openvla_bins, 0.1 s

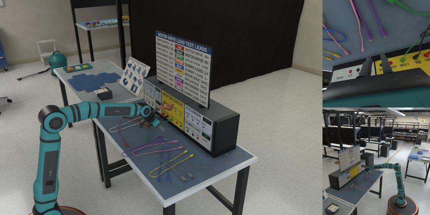R 3 143 1854, 54 58 61, -47 -40 79, 26. Camera 1070, -2 -89 -46

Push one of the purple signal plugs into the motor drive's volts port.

128 129 129 128 128 128 60
